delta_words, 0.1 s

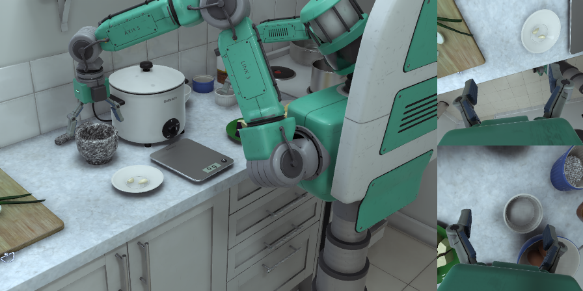R 50 781 1889, -31 95 8, 26 1 96, 116. L -298 627 1231, 0 100 0, 78 0 63, 116. Base. Camera 860, 1 48 88, 100 -2 0

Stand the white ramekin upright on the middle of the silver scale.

R right 4 down 2 away 19 tipaway 1 ccw 7 tipleft 1 L right 0 B500500500
